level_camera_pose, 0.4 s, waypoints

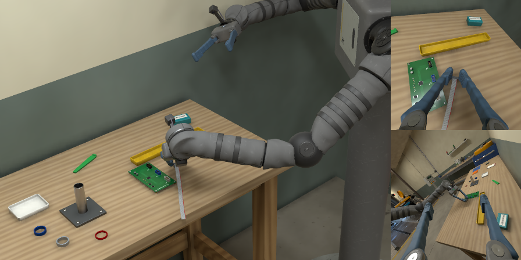R 12 892 2031, -39 11 -91, -82 41 40, 124. L -116 1107 1701, -14 70 70, 98 0 19, 17. Camera 1151, -3 51 86, 100 5 0
R503723758461511409418541540124 L471777675486570570598500519017

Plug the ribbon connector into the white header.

L470774673468580551586502551000
